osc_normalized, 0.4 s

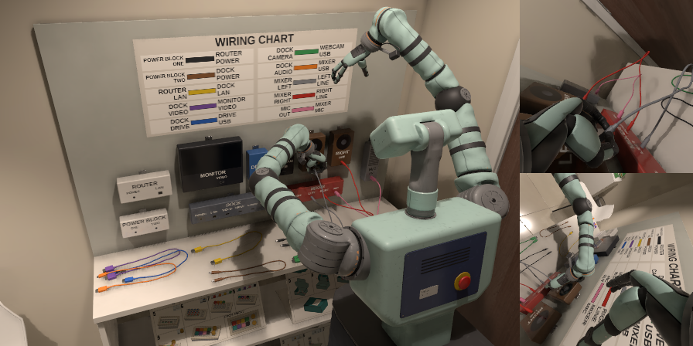R 535 -82 606, 44 -29 -85, 27 94 -19, 81, tips 13 -10 103, 18 89 104, 3 90 105. L 612 -29 224, 20 -1 -98, 7 100 0, 0, tips 14 -30 90, 16 -46 91, 5 -38 53. Base. Camera -504 613 921, 82 -31 -48, -35 -94 1

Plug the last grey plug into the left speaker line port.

[0.000, 0.000, 0.000, 0.000, 0.000, 0.000, -1.00, 0.000, 0.000, 0.000, 0.000, 0.000, 0.000, 0.000, 0.000, 0.000, 0.021, -0.006, 0.003, 0.000, 0.002, -0.014, 1.00, 0.000, 0.000, 0.000, 0.000, 0.000, 0.000, 0.000, 0.000, 0.000, 0.000, 0.000, 0.000]
